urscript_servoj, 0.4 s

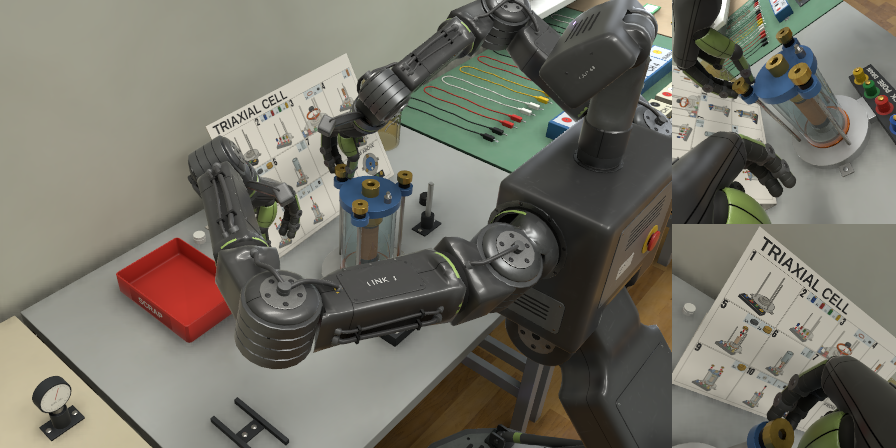R joints 118 0 -99 94 81 -91 104, 447 78 226, -1 -6 -100, 98 -21 1, 18, tips 11 28 124, 25 61 125, 5 62 125, -10 43 56, -22 42 51. L joints 116 71 -108 103 129 -72 -52, 410 278 202, -3 0 -100, -17 99 1, 38, tips 15 -20 124, 24 -73 125, 6 -74 126, -9 -40 66, -21 -39 59. Torso joints 365. Base. Camera -288 909 965, 53 -59 -62, -74 -67 1
servoj([2.0526, -0.0066, -1.7335, 1.6487, 1.4209, -1.5900, 1.8146]) # right
rq_move(207) # right
set_thumb([0.011, 0.028, 0.124]) # right
set_index([0.025, 0.061, 0.125]) # right
set_middle([0.005, 0.062, 0.125]) # right
set_ring([-0.010, 0.043, 0.056]) # right
set_little([-0.022, 0.042, 0.051]) # right
servoj([2.0328, 1.2413, -1.8869, 1.8027, 2.2445, -1.2621, -0.9059]) # left
rq_move(153) # left
set_thumb([0.015, -0.020, 0.124]) # left
set_index([0.024, -0.073, 0.125]) # left
set_middle([0.006, -0.074, 0.126]) # left
set_ring([-0.009, -0.040, 0.066]) # left
set_little([-0.021, -0.039, 0.059]) # left
set_torso([0.365])
set_base([0.000, 0.000, 0.0000])

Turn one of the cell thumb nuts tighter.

servoj([2.0330, -0.0304, -1.7153, 1.6147, 1.4267, -1.6561, 1.8658]) # right
rq_move(247) # right
set_thumb([0.023, 0.061, 0.110]) # right
set_index([0.021, 0.043, 0.118]) # right
set_middle([0.005, 0.045, 0.117]) # right
set_little([-0.021, 0.042, 0.051]) # right
rq_move(152) # left
set_index([0.024, -0.074, 0.125]) # left
set_little([-0.021, -0.039, 0.060]) # left
set_base([0.000, 0.000, 0.0001])
